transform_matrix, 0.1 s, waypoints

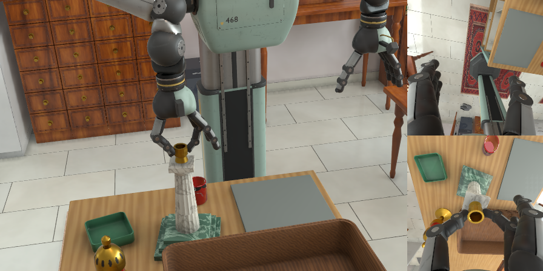R 540 -297 260, 2 3 -100, -11 99 3, 22, tips 0 -20 144, 23 77 145, 0 20 145, -23 78 145. L 438 208 299, 0 0 -100, 0 -100 0, 126, tips 0 76 145, 23 -74 147, 0 -74 147, -23 -74 147. Base. Camera 1590 -451 849, -87 17 -47, 23 97 -6
right matrix: -0.994 -0.107 0.021 0.540 -0.106 0.994 0.031 -0.297 -0.025 0.029 -0.999 0.260; gripper: 0.022; thumb: 0.000 -0.020 0.144; index: 0.023 0.077 0.145; middle: 0.000 0.020 0.145; ring: -0.023 0.078 0.145
left matrix: 1.000 0.000 -0.002 0.438 0.000 -1.000 0.000 0.208 -0.002 0.000 -1.000 0.299; gripper: 0.126; thumb: 0.000 0.076 0.145; index: 0.023 -0.074 0.147; middle: 0.000 -0.074 0.147; ring: -0.023 -0.074 0.147
base: 0.000 0.000 0.000

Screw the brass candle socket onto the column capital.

right matrix: -0.855 0.517 0.034 0.541 0.518 0.855 0.010 -0.295 -0.024 0.026 -0.999 0.258; gripper: 0.008; thumb: 0.000 0.005 0.131; middle: 0.000 -0.019 0.123
left matrix: 1.000 0.000 -0.002 0.438 0.000 -1.000 -0.001 0.209 -0.002 0.001 -1.000 0.299
base: 0.000 0.000 0.001
